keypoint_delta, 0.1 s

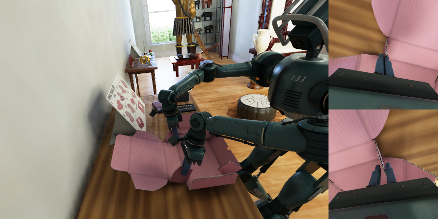R 11 533 739, 13 99 6, -7 -6 100, 15. L 30 531 504, -31 95 -11, -14 7 99, 2. Base. Camera 1379, -4 47 88, 100 8 0

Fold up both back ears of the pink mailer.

R514500503506500498507500498 L548517505441470488441471497 B500500500
